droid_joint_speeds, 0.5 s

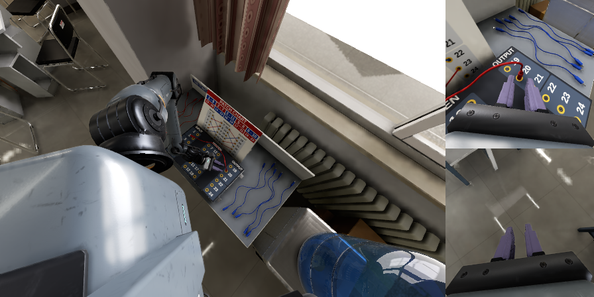R joints -2 3 -116 73 -35 -48 145, -278 33 820, -51 5 -86, -1 100 7, 24. L joints 17 62 -114 102 53 -9 -134, 221 262 887, 67 -40 -63, -51 -86 0, 24. Torso joints 638. Base. Head 74 69. Camera 175 54 1745, 10 35 -93, 96 -27 0

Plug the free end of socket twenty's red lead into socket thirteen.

[0.00, 0.00, 0.00, 0.01, 0.00, 0.00, 0.00, 0.75, 0.36, 0.85, 0.05, 0.85, -1.10, -0.45, 0.11, 0.74, -0.001, 0.000, 0.000, 0.000, 0.00, 0.00]
